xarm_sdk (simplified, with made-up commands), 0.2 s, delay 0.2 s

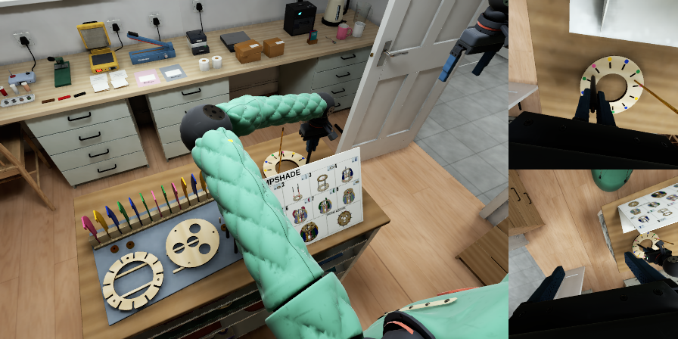R 631 -391 535, 0 0 -100, 0 100 0, 110. L 810 -84 147, -1 0 -100, 0 100 0, 12. Base. Camera 107 410 970, 61 -22 -76, -31 -95 3
right.set_servo_cartesian([631.4, -390.7, 534.7, 180.0, -0.1, -180.0])
right.set_gripper_position(850)
left.set_servo_cartesian([810.0, -83.8, 147.1, -180.0, -0.3, -179.9])
left.set_gripper_position(95)
base.move(0.0, 0.0, 0.0)

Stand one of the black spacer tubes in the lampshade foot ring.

right.set_servo_cartesian([631.4, -390.8, 534.7, 180.0, -0.1, -180.0])
left.set_servo_cartesian([810.2, -84.3, 124.4, -179.9, -0.2, -179.9])
left.set_gripper_position(71)
base.move(0.0, -0.2, 0.0)
